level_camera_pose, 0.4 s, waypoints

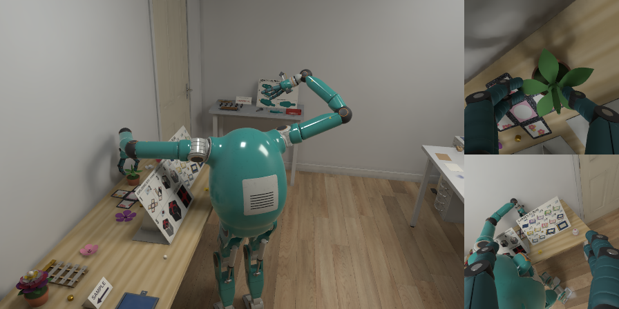R 209 515 1947, -85 50 15, 38 40 84, 126, tips 0 -75 146, 12 74 147, -12 74 147. L -605 973 1862, 0 100 -5, 73 3 69, 58, tips 0 40 145, 12 -36 147, -12 -35 147. Base. Camera 1068, 1 42 91, 100 -1 0
R552629737415550515538540584126t500500500i500500500m500500500 L349743715500600495573503569058t500500500i500500500m500500500 B500500500

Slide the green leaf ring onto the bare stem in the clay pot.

L349742716500600495573503569111t500524500i500473500m500473500
